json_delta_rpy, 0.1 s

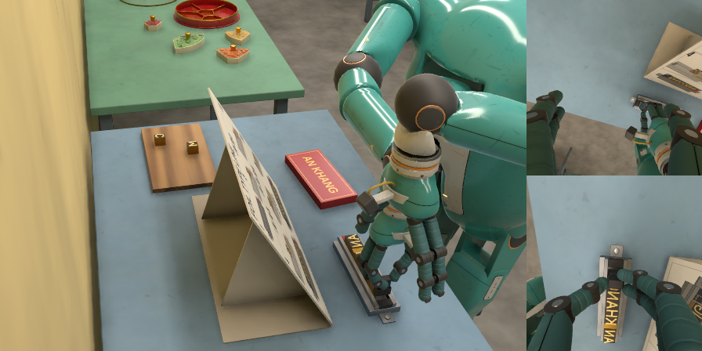R 409 213 74, 0 0 -100, 99 -15 0, 14, tips 0 -16 146, 12 12 145, -12 18 147. L 516 323 255, 0 0 -100, 0 -100 0, 126, tips 0 75 145, 12 -74 147, -12 -74 147. Base. Camera 1022 795 836, -43 -70 -57, -87 50 3

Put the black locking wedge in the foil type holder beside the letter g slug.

{"right": {"position": {"x": -1.0, "y": -0.3, "z": -1.6}, "grip": 0.00}}
